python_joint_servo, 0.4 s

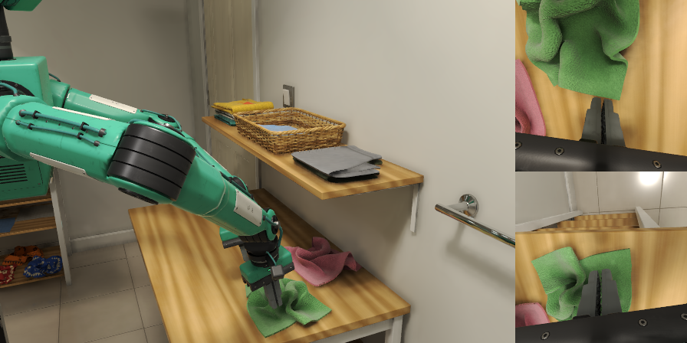R joints 87 57 -124 98 72 -44 -46, 579 -374 85, 21 4 -98, -97 -11 -22, 3. L joints 69 -7 -100 65 63 -66 -28, 593 -181 79, 21 -10 -97, -93 29 -23, 2. Torso joints 720. Base. Camera 228 -1192 679, 34 89 -30, 93 -37 -2
right.servo_j([1.525, 0.992, -2.163, 1.712, 1.263, -0.773, -0.801])
right.gripper.move(0.003)
left.servo_j([1.209, -0.122, -1.751, 1.126, 1.094, -1.155, -0.487])
left.gripper.move(0.002)
torso.move(0.720)
base.move(0.000, 0.000, 0.000)

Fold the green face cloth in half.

right.servo_j([1.424, 0.869, -2.158, 1.561, 1.324, -0.766, -0.867])
right.gripper.move(0.000)
left.servo_j([1.123, -0.246, -1.750, 0.818, 1.150, -1.094, -0.758])
left.gripper.move(0.000)
